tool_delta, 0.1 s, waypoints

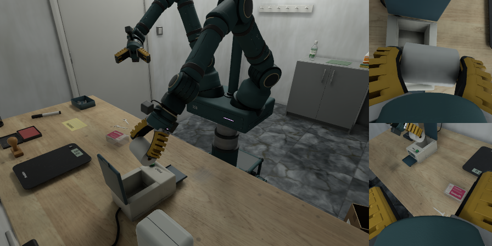R -220 196 950, 6 36 -93, -100 0 -7, 87. L -116 345 525, -58 76 -31, -62 -16 77, 65. Camera 511, 0 46 89, 100 0 0

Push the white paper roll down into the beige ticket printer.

R500500500 L508477527505501493490
